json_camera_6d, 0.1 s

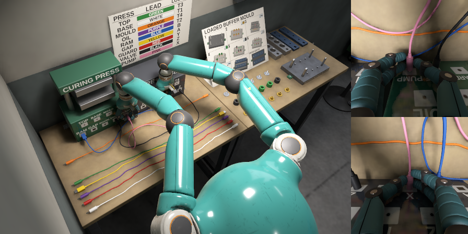R -52 -83 1316, -5 62 78, -79 46 -42, 5, tips 0 -11 145, 12 10 146, -12 12 147. L -213 -1 1238, -9 58 81, -86 36 -36, 12, tips 0 16 145, 12 -14 146, -12 -14 147. Base. Camera 1025, 5 -62 -78
{"right": {"position": [-0.052, -0.083, 1.316], "rotation": [0.616, 0.638, -0.463, -0.786, 0.456, -0.417], "gripper": 0.005, "thumb": [0.000, -0.011, 0.145], "index": [0.012, 0.010, 0.146], "middle": [-0.012, 0.012, 0.147]}, "left": {"position": [-0.213, -0.001, 1.238], "rotation": [0.501, 0.726, -0.472, -0.861, 0.363, -0.355], "gripper": 0.012, "thumb": [0.000, 0.016, 0.145], "index": [0.012, -0.014, 0.146], "middle": [-0.012, -0.014, 0.147]}, "base": [0.000, 0.000, 0.000]}

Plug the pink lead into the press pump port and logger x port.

{"right": {"position": [-0.057, -0.089, 1.320], "rotation": [0.613, 0.648, -0.453, -0.788, 0.454, -0.417], "gripper": 0.000, "thumb": [0.000, 0.012, 0.133], "index": [0.012, -0.008, 0.138], "middle": [-0.012, -0.007, 0.138]}, "left": {"position": [-0.211, 0.005, 1.238], "rotation": [0.463, 0.737, -0.493, -0.882, 0.331, -0.334], "gripper": 0.014, "thumb": [0.000, 0.015, 0.145], "index": [0.012, -0.016, 0.146], "middle": [-0.012, -0.016, 0.147]}, "base": [0.000, 0.000, 0.000]}
